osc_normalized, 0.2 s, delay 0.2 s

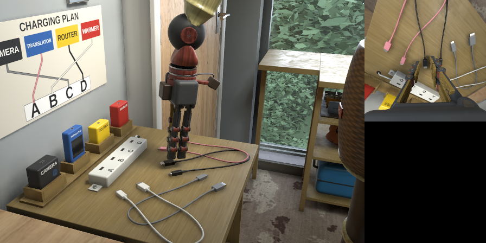R 607 263 46, 9 6 -99, -58 82 0, 29. Base. Camera 378 1036 457, 24 -89 -39, -96 -26 1

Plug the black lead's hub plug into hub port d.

[-0.001, -0.004, -0.031, 0.000, -0.005, -0.007, 0.63, 0.000, 0.000, 0.000]
